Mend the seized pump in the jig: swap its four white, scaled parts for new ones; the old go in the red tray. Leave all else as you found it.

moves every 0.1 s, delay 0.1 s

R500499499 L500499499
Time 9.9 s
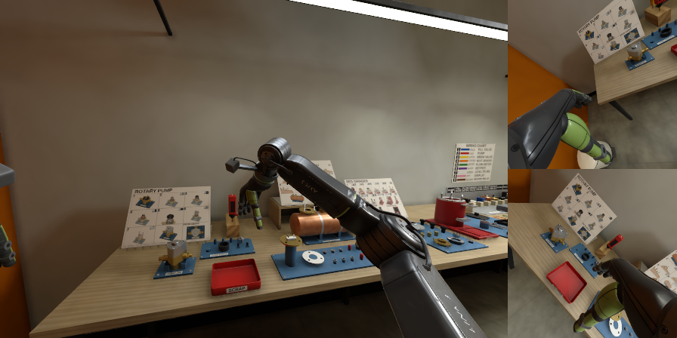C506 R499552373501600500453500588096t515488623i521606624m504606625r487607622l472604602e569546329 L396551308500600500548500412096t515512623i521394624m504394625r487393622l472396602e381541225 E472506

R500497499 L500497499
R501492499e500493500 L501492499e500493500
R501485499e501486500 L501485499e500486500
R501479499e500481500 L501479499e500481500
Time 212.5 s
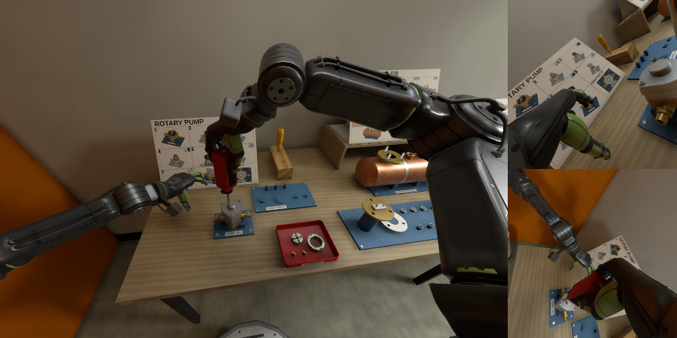C541 R486562328496600499416497554035t523523624i520573626m504573626r487565622l472585610e582532311 L450618351514594531460534415092t515507624i523400626m506400625r490460566l479461560e379573261 E492540

R511501525499521499500
R511502526500522500500e500492497
R510502521501519500500
R507501511501511500500
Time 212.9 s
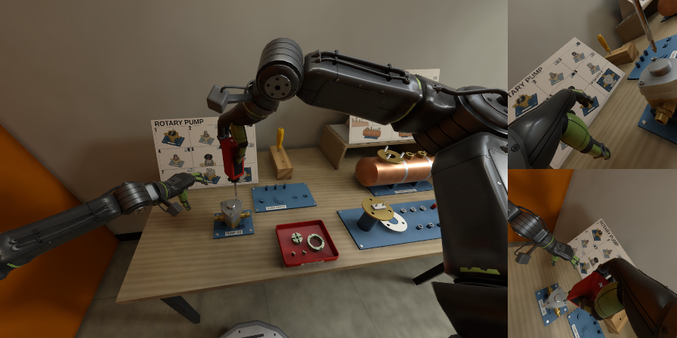C541 R491563339496600500436498577035t523523624i520573626m504573626r487565622l472585610e582529310 L450618351514594531460534415092t515507624i523400626m506400625r490460566l479461560e379573261 E492540

R503501502500504499500
Rt499536486
hold
hold
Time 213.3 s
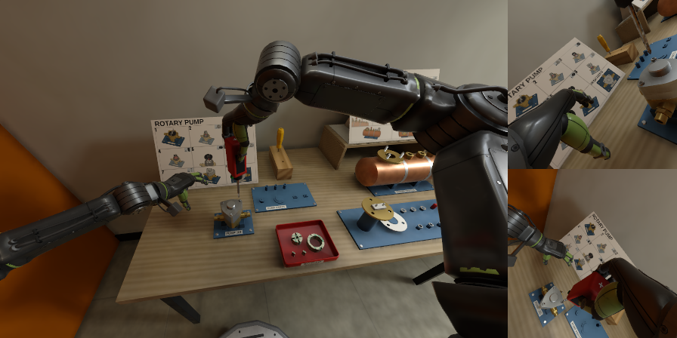C541 R491563340497600500439499579035t523523624i520574626m504573626r487565622l472585610e582529310 L450618351514594531460534415092t515507624i523400626m506400625r490460566l479461560e379573261 E492540

hold
R501500499
R501501499
R501502500t500536486m500486495
R501502500499500499500
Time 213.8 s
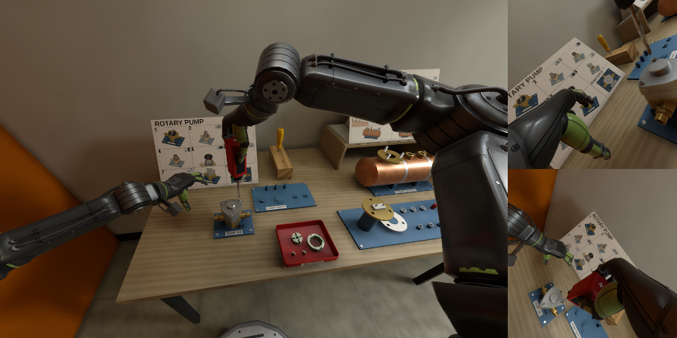C541 R491564340497600500439498579035t523523624i520574626m504573626r487565622l472585610e582530310 L450618351514594531460534415092t515507624i523400626m506400625r490460566l479461560e379573261 E492540

R501503499
R501502499
R501502499
R501503499
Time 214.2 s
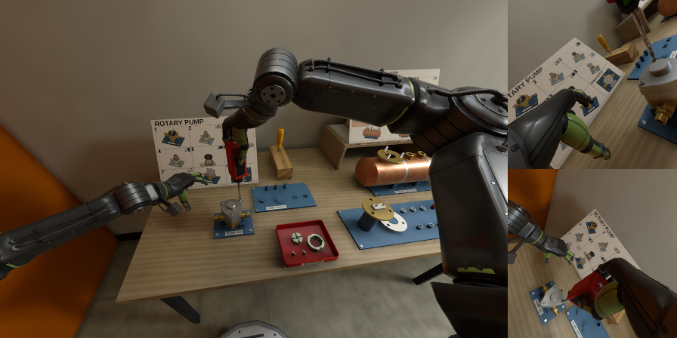C541 R491566340498600499439500579035t524523624i520574626m503572626r487565622l472585610e582531310 L450618351514594531460534415092t515507624i523400626m506400625r490460566l479461560e379573261 E492540

R501507498
R501512499
R502513499
Rt495535487
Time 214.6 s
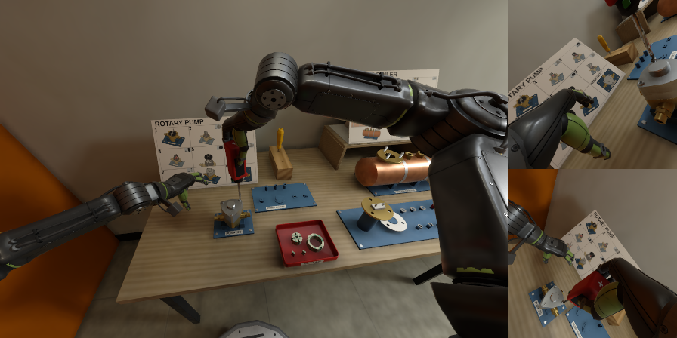C541 R491567341497600500439498579034t526524624i520574626m503572625r487565622l472585610e582532311 L450618352514594531460534415092t515507624i523400626m506400625r490460566l479461560e379573262 E492540

R502513500499500499500
hold
hold
hold
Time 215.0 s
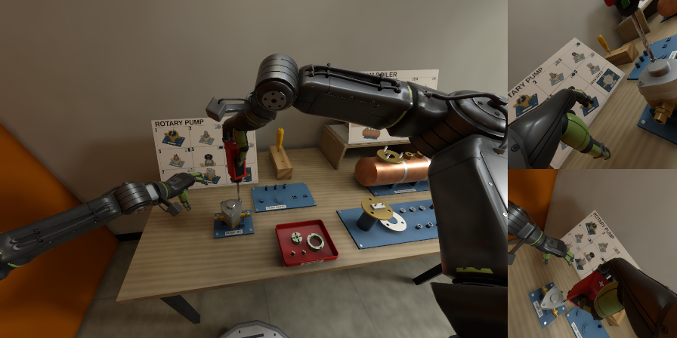C541 R491567341497600500439498579034t525524624i520574626m503572625r487565622l472585610e582532312 L450618352514594531460534415092t515507624i523400626m506400625r490460566l479461560e379573262 E492540

hold
hold
hold
hold
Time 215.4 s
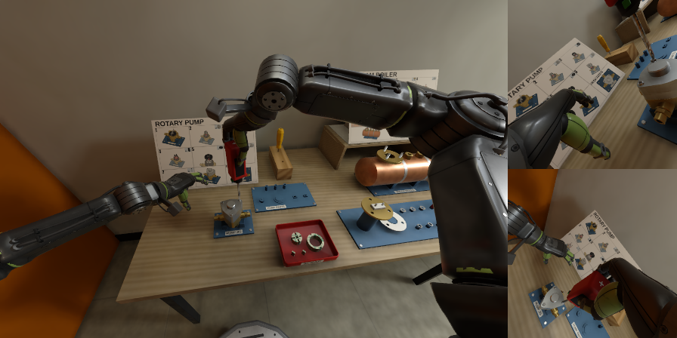C541 R491567341497600500439498579034t524524624i520574626m503572625r487565622l472585610e582532312 L450618352514594531460534415092t515507624i523400626m506400625r490460566l479461560e379573262 E492540

hold
R502512499
hold
hold
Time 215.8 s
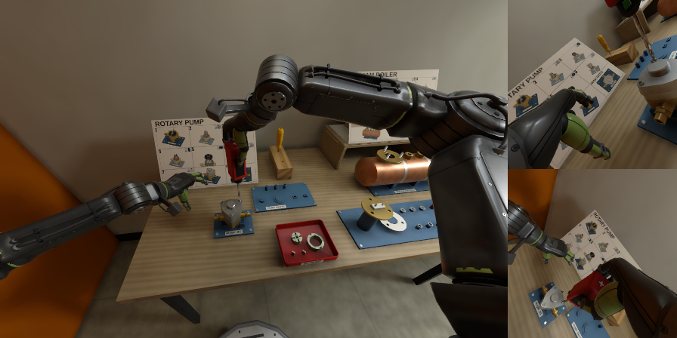C541 R491567341497600500439498579035t524524624i520574626m503572625r487565622l472585610e582532312 L450618352514594531460534415092t515507624i523400626m506400625r490460566l479461560e379573262 E492540

R502512499
hold
hold
hold
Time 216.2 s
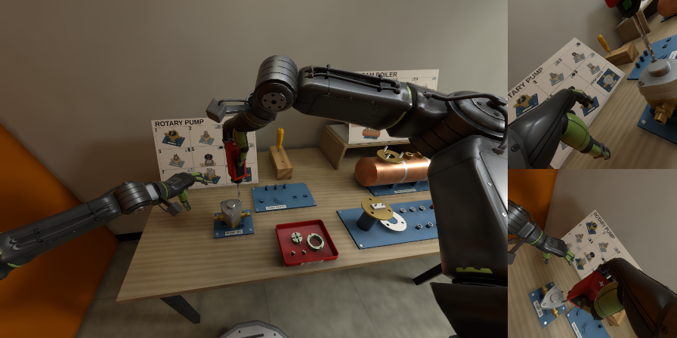C541 R491567341497600500439498579035t524524624i520574626m503572625r487565622l472585610e582532312 L450618352514594531460534415092t515507624i523400626m506400625r490460566l479461560e379573262 E492540

R502512499
hold
hold
hold
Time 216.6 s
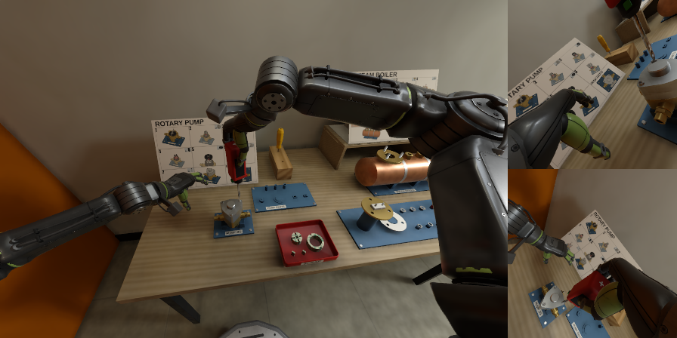C541 R491568341497600500439498579035t524524624i520574626m503572625r487565622l472585610e582532312 L450618352514594531460534415092t515507624i523400626m506400625r490460566l479461560e379573262 E492540

hold
hold
hold
hold
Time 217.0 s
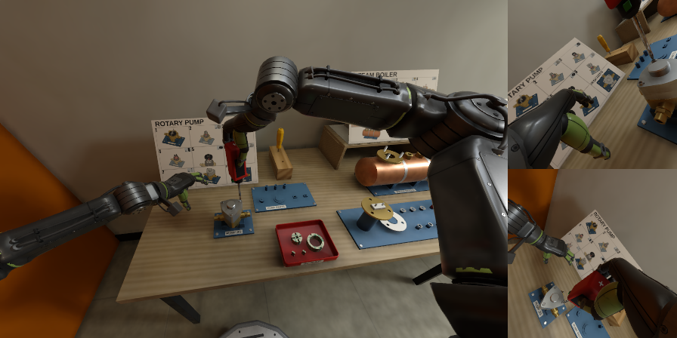C541 R491568341497600500439498579035t524524624i520574626m502572625r487565622l472585610e582532312 L450618352514594531460534415092t515507624i523400626m506400625r490460566l479461560e379573262 E492540

R502512499
hold
hold
hold
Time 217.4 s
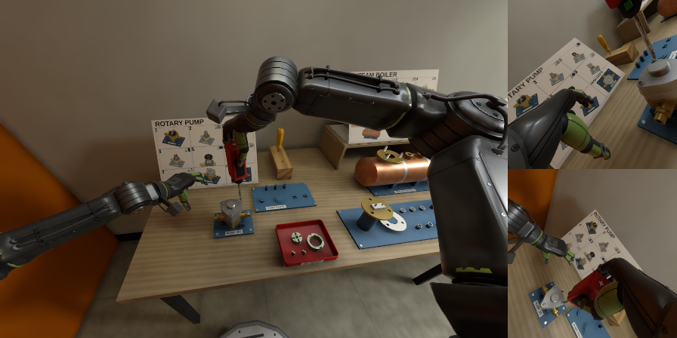C541 R491568341497600500439498579035t524524624i520574626m502572625r487565622l472585610e582532312 L450618352514594531460534415092t515507624i523400626m506400625r490460566l479461560e379573262 E492540

hold
hold
hold
hold
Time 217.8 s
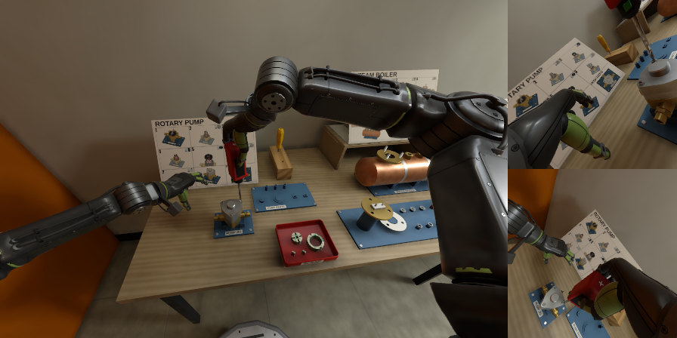C541 R491568341497600500439498579035t524524624i520574626m502572625r487565622l472585610e582532312 L450618352514594531460534415092t515507624i523400626m506400625r490460566l479461560e379573262 E492540

hold
hold
hold
hold
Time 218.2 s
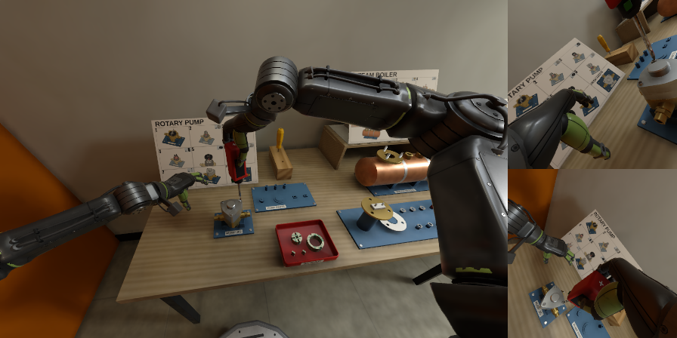C541 R491568341497600500439498579035t524524624i520574626m502572625r487565622l472585610e582532312 L450618352514594531460534415092t515507624i523400626m506400625r490460566l479461560e379573262 E492540

hold
hold
hold
hold
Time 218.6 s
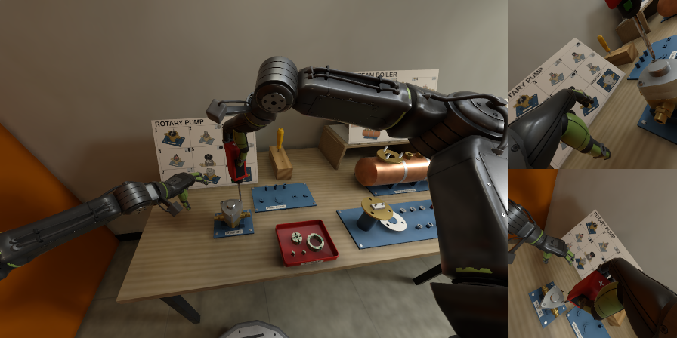C541 R491568341497600500439498579035t524524624i520574626m502572625r487565622l472585610e582532312 L450618352514594531460534415092t515507624i523400626m506400625r490460566l479461560e379573262 E492540

hold
hold
R502501499
R502491499
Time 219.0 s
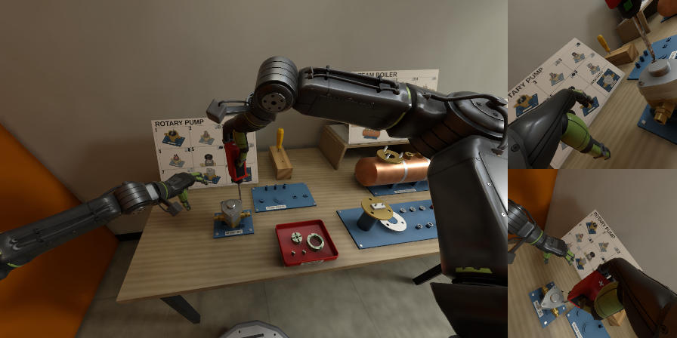C541 R491567341498600499439499579035t524523624i520574626m502572625r487565622l472585610e582532311 L450618352514594531460534415092t515507624i523400626m506400625r490460566l479461560e379573262 E492540

R501488499
R501489498
R501493497
hold
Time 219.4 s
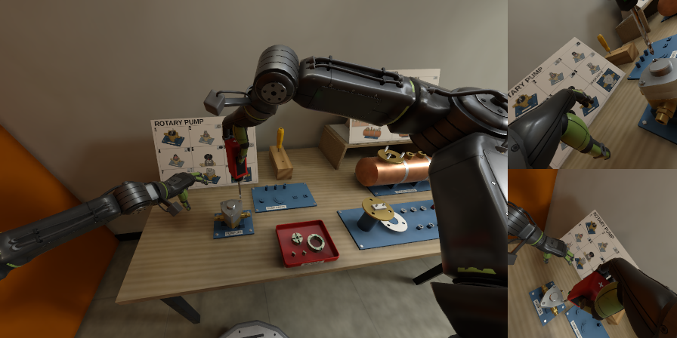C541 R491564340498600499439500579035t523523624i520574626m502573626r487565622l472585610e582530310 L450618351514594531460534415092t515507624i523400626m506400625r490460566l479461560e379573261 E492540

hold
hold
hold
R501500499
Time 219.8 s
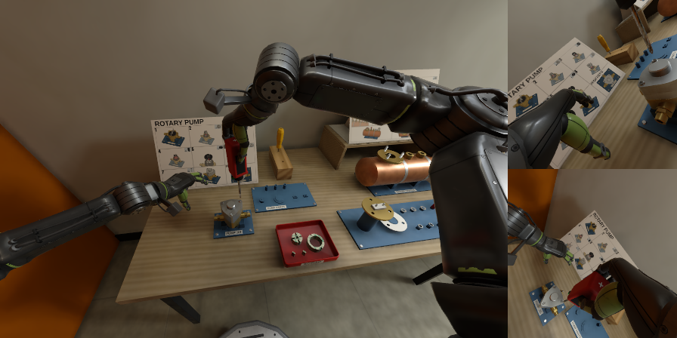C541 R491564340498600499439500579035t523523624i520574626m502573626r487565622l472585610e582530310 L450618351514594531460534415092t515507624i523400626m506400625r490460566l479461560e379573261 E492540

R501502499500500501500
R501503499t498536486
R501503499500500501500
R501503499
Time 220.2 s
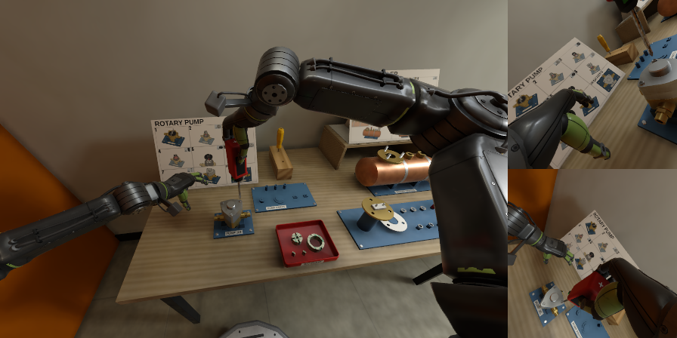C541 R491566340497600499439499579035t523523624i520574626m502573626r487565622l472585610e582532311 L450618351514594531460534415092t515507624i523400626m506400625r490460566l479461560e379573261 E492540

R501502499e501500500
R501502499e501500500
R501502499e501501500
R501507499e501504501
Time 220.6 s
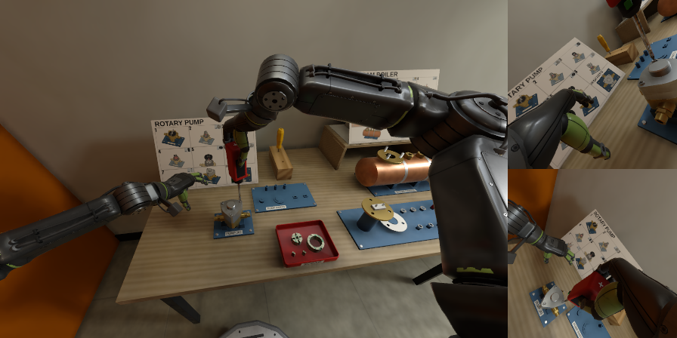C541 R491568340497600499439499579035t523523624i520574626m502573626r487565622l472585610e583532311 L450618351514594531460534415092t515507624i523400626m506400625r490460566l479461560e379573261 E492540

R501511499e501505501
R501511499
hold
hold
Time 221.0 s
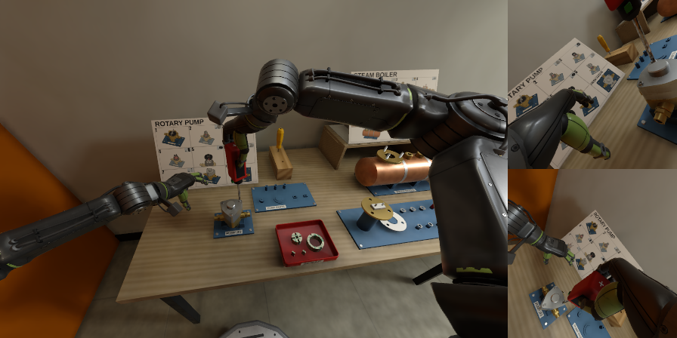C541 R491568341496600500439497579035t523523624i520574626m503573625r487565622l472585610e583532312 L450618352514594531460534415092t515507624i523400626m506400625r490460566l479461560e379573262 E492540

hold
hold
R503510500
Rt511536487i499478494m501481495
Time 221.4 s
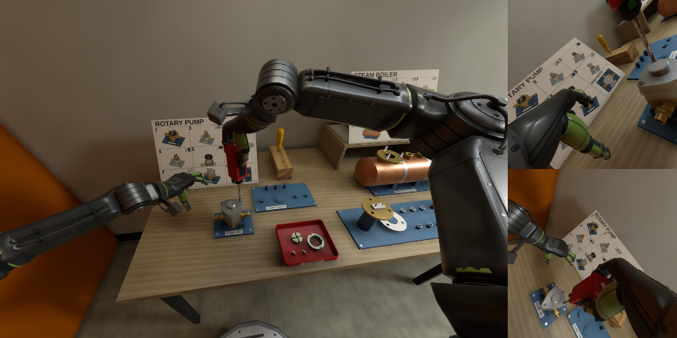C541 R490568341496600500437498578037t506523623i522571625m505578626r487565622l472585610e583532312 L450618352514594531460534415092t515507624i523400626m506400625r490460566l479461560e380573262 E492540

Rt519537486m500479494
Rt523538485i498482494
Rt524539485m498479494
hold
